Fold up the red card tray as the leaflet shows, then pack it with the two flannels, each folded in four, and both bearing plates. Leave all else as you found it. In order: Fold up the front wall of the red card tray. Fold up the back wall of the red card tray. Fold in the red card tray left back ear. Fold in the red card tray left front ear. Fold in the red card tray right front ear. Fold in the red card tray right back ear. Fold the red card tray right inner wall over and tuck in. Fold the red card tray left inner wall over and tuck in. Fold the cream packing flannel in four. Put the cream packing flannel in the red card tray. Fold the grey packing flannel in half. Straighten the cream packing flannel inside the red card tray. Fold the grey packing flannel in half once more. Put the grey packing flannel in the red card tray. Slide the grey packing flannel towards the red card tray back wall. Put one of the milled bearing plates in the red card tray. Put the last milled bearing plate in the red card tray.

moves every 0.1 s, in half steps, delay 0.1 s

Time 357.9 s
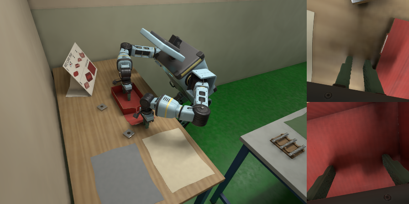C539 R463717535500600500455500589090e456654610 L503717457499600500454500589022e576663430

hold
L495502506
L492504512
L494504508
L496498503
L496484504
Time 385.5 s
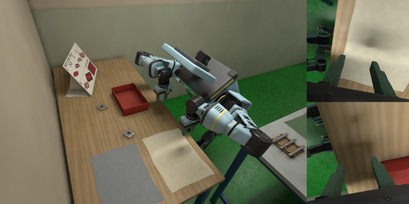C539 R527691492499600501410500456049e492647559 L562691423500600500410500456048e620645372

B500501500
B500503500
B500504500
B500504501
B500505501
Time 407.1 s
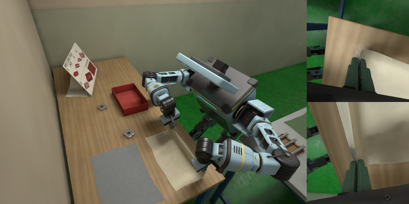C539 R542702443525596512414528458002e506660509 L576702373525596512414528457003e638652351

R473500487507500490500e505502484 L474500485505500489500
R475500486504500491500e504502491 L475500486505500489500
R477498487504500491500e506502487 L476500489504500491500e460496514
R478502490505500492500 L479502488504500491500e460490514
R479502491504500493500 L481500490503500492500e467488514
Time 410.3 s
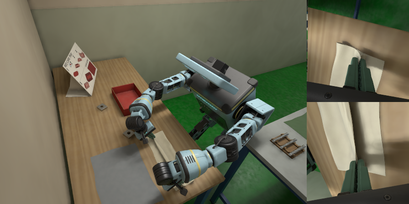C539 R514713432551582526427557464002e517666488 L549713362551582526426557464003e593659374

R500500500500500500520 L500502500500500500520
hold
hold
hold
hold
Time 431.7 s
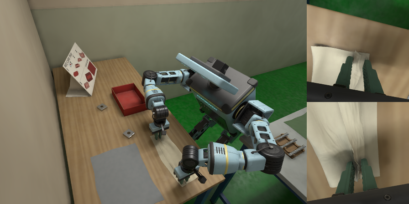C539 R521717434501600500410501456014e506658508 L552715364504600502410504456021e626648355

L500510500
L500512500
hold
hold
L500502500
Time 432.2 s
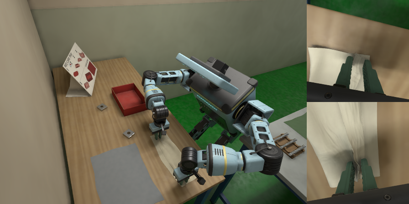C539 R521717434501600500410501456014e506658508 L552717364504600502410505456021e626649355

hold
hold
hold
L500504500
hold
R500504500
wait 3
R500504500500500500505 L498502499501500498504
R498504499 L497502498
R497504498501500498503 L497504498500500500504
R495504497503500495500 L497506498499500502500
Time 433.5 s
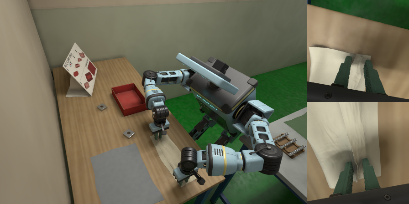C539 R521717434501600500410501456022e506659508 L552717364505600502410505456029e625649355

R495504497503500495500 L497506498
hold
R500504500500500500511 L500504500499500502510
R505504503 L503504502
R508504505499500502511 L508504503499500502509
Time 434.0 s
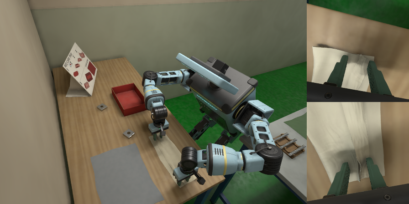C539 R521717434503600501410503456033e506659508 L552717364503600501410503456039e626649355

R510504507 L511504505
R508504505500500500511 L511504505500500500510
R511504505500500500500 L511504505500500500500
R508504505500502500510 L509504504500500500509
R511504505 L509504504500500500500
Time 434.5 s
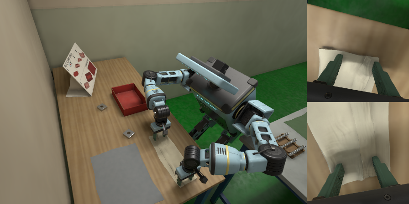C539 R524717435502600501410502456061e506659509 L554717365502600500410502456064e629649354

R511504505500500500511 L509504504500500500509
R513504506 L511504505
R510504507500500500510 L511504505500500500510
R511504505 L511504505
R508504503 L508504503
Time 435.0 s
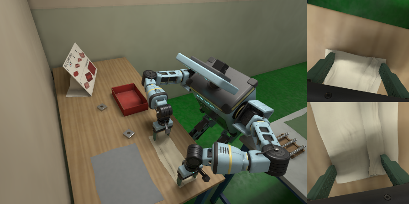C539 R527717437501600500410501456085e506658510 L557717367501600500410501456085e631649354

hold
hold
hold
R502496501501500498497 L504496501503500499497
R503488502501500498492 L506488502503500499490
R503482502 L506482502
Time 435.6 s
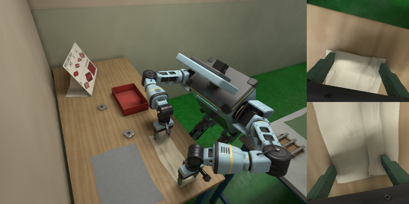C539 R528716437501600500410501456077e506658510 L558716367501600501410501456076e633648353

R505480503500500500494 L508480505500500500490
R508484505 L512486508500500500494
R510488507502500501483 L516492508500500500490
R515492510501500503500 L522494510
R521496512499500502488 L526496512499500502481
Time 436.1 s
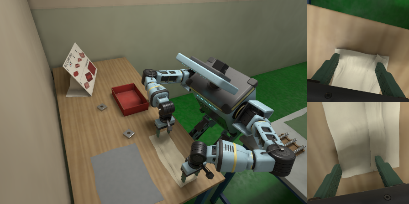C539 R530712438500600501410501456054e506656510 L561712369500600501410501456058e637647353

R521498512499500502500 L525498514
R517500511499500502500 L521500512499500502496
R512506508499500502500 L516504508499500502500
R508514505499500502497 L513512506
R507518504 L509518504499500502500
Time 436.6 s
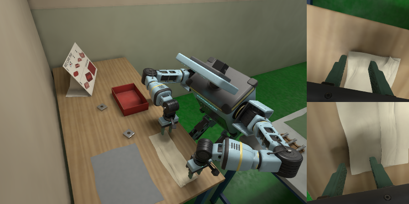C539 R535713441498600500410498456042e505656511 L567712372499600500410499456042e642648352

R504518505499500502500 L506518502
L502510501
R500504500
Re502494497
hold
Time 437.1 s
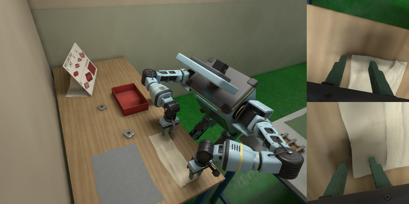C539 R535715442497600499410497456042e505657511 L568715372498600499410498456042e643649351

hold
L500502500
R500506500 L500508500
R500512500 L500512500
R500514500 L500512500
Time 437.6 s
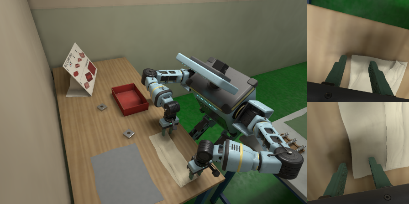C539 R535716442497600499410497456042e505657511 L568716372498600499410498456042e643650351

R500512500 L500512500
R500510500
hold
R500508500 L500508500
R500506500 L500506500
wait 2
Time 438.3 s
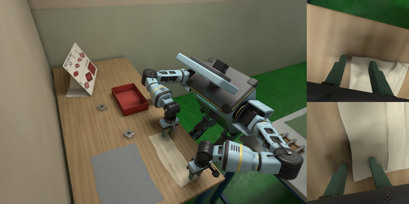C539 R535717442497600499410496456042e505657511 L568717372497600499410497456042e643650351

R500506500501500498493 L500506500500500500493
hold
hold
hold
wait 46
R502504501501500498493 L503508499501500498490
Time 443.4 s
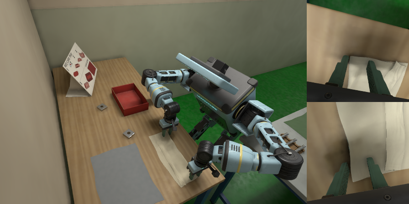C539 R535717441497600499410496456035e505657511 L568717372497600498410496456036e643650351

L503506499501500498490
hold
R500506500
R500506500501500498490 L502506501501500498494
R502506501501500498490
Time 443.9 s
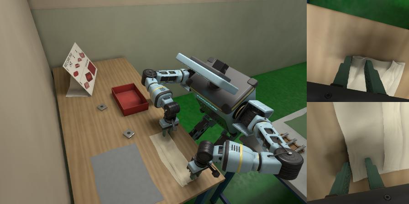C539 R535717441497600499410497456019e505657511 L568717372497600499410497456021e643650351

R502506501501500498503
hold
R502506501501500498494 L500508500501500498492
R500506500501500498490 L500506500
hold
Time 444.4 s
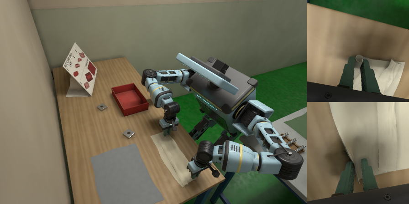C539 R536717442497600499410497456013e505658511 L568717372497600499410497456014e643650351

hold
R497506501500500500495 L503508499501500498495
hold
L503506499
hold
R497506501500500500495
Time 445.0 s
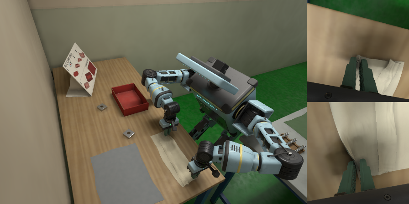C539 R535717442497600499410497456010e505658511 L568717372497600499410497456008e643650351

R497506501500500500495
L500508500
hold
L500506500500500500495
hold
hold
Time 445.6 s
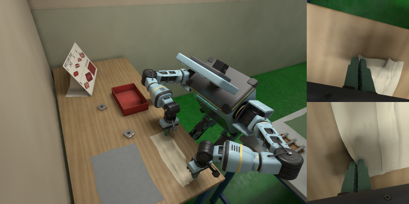C539 R535717442497600499410497456003e505658511 L568717372497600499411497455003e643650351

hold
hold
hold
hold
hold
L501508498
L501506498
hold
hold
hold
hold
L500508500
hold
L501506498
hold
hold
hold
hold
hold
L500508500
hold
hold
L501506498
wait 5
L500508500
hold
L501506498
hold
hold
hold
hold
L500508500
hold
hold
L501506498
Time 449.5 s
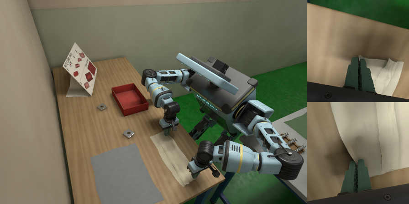C539 R535717442497600499410497456003e505658511 L568717372497600499411497455003e643650351

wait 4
L500508500
hold
hold
hold
R498496499501500498500 L501498498501502496500
R496484499502500497500 L498486499
R492474497502500497500 L495476497501500496500
R493470496 L495470497502500497500
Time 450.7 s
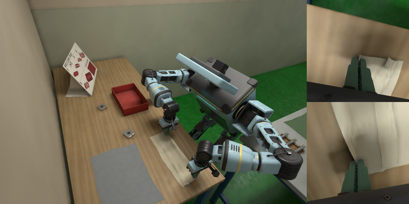C539 R535715441499600500410499456002e505657511 L568715372499600499410499456003e642650351

R492468495501500498500 L493466496
R489466495 L490464493
R487462494 L487462494499500497500
R486460493 L486460493
R482458491 L482458491
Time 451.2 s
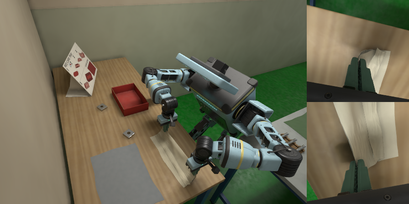C539 R532704440500600500410500456002e506652511 L565704370501600500410501456003e640646353

R479458491e506474499 L481460490e487478508
R478458490 L477460487
R476460489 L477458487
R474462488 L476462486
R474464488 L475464486
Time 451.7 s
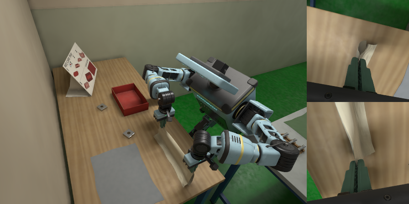C539 R525693437500600500410500456002e507647510 L559693367501600500410501456003e635641355

R474466488 L474466485
R473466487 L474466485
R473470487 L474470485
R474474488 L475474486
R477478487 L477478487
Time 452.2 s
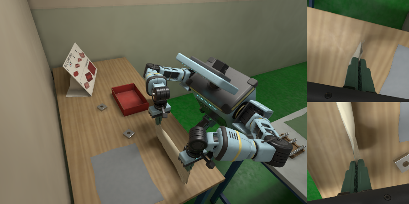C539 R518684434501600500410501456002e509644508 L551684363501600500410501456003e628638358

R477480487 L479480488
R478484490 L481484490
R484486492 L482488491
R492492495 L489492495
hold
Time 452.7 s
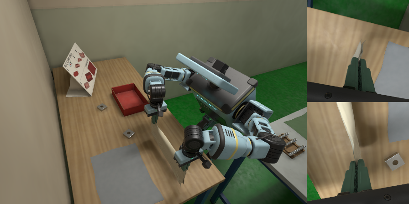C539 R513680431501600500410501456002e511642505 L547680361501600500410501456003e623637360

L501500498499500502500
hold
hold
hold
hold
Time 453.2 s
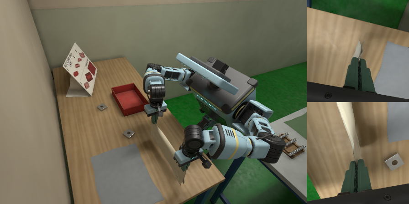C539 R513680431500600500410500456002e511642505 L547680361500600500410500456003e623637360

hold
hold
hold
hold
hold
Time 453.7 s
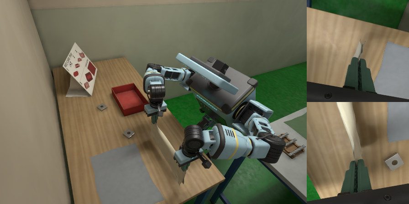C539 R513680431500600500410500456002e511642505 L547680361500600500410500456003e623637360

hold
hold
hold
hold
hold
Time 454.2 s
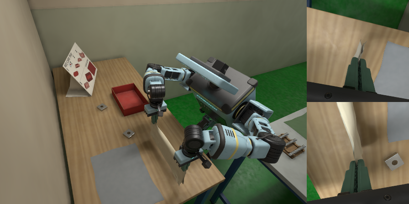C539 R513680431500600500410500456002e511642505 L547680361500600500410500456003e623637360

hold
hold
hold
hold
hold
R491456496e514472493 L491456496e487476516
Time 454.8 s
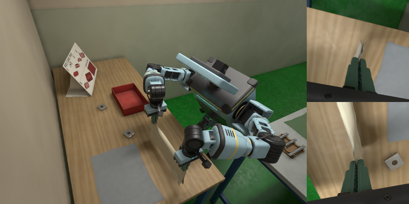C539 R513680431500600500410500456002e511642505 L547680361500600500410500456003e623637360

R482416491e528452480 L482416491e469462530
R479418488 L479418491e462466532
R482458491 L482458491
R502536501 L503536499
R527594513 L527594513
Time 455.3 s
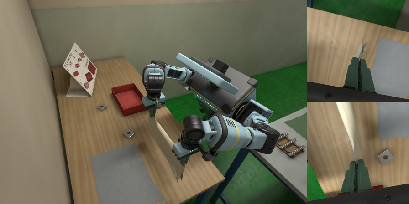C539 R509665429501600500410501456002e516635501 L543665359500600500410500456003e617630366

R524532514 L526532512
R510434507e517462497 L510436507
R503462502e511474498 L502462504
R502554501e487524506 L502552501
R497570498 L498570496
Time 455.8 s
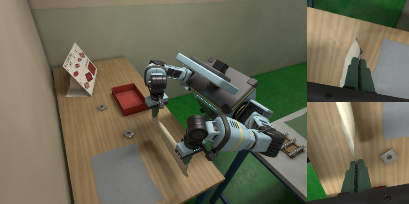C539 R514671432500600500410500456002e513638505 L547671362500600500410500456003e623634362

R497530498 L498530496501500498500
L502498501
hold
hold
hold
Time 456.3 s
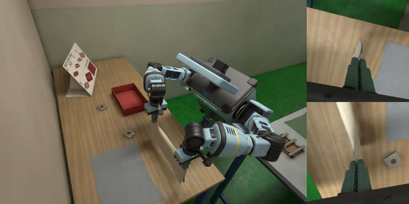C539 R513677431500600500410500456002e512640505 L547677361501600500410501456003e623635361

hold
hold
hold
hold
hold
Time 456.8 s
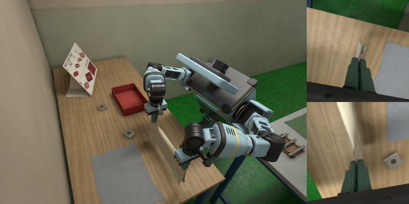C539 R513677431500600500410501456002e512640505 L547678361501600500410501456003e623635361

hold
hold
hold
hold
hold
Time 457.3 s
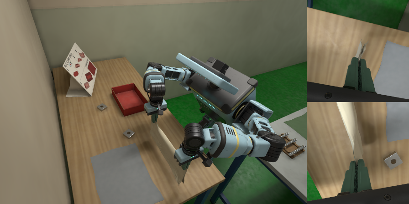C539 R513677431500600500410500456002e512640505 L547678361501600500410501456003e623635361

hold
hold
hold
hold
hold
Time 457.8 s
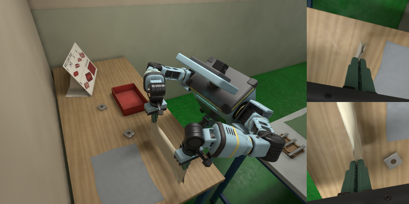C539 R513677431500600500410500456002e512640505 L547677361501600500410501456003e623635361

hold
hold
hold
hold
hold
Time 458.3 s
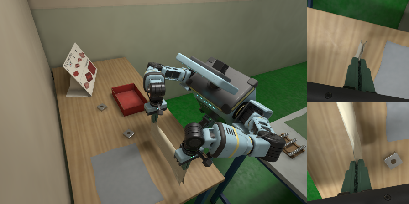C539 R513677431500600500410500456002e512640505 L547677361501600500410501456003e623635361

hold
hold
hold
hold
hold
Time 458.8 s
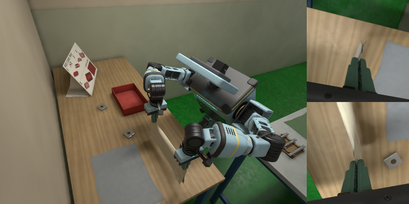C539 R513677431500600500410500456002e512640505 L547677361501600500410501456003e623635361

hold
R486500500 L486502500
R472502499 L472504499
R465506499 L467506500
R467508500 L470506502499500502500
R472508503501500503500 L472510506
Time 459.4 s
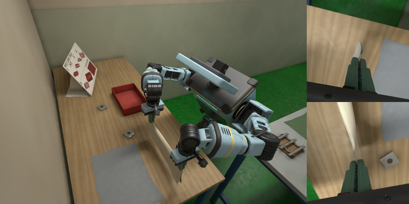C539 R507678431501600500410501456002e511642505 L541678361501600500410501456003e617636363

R474512507 L476514508
R478516512 L480520513
R482522517 L483524518e489504505
R488528518 L490528519e494506501
R492532519 L496532517e499508497
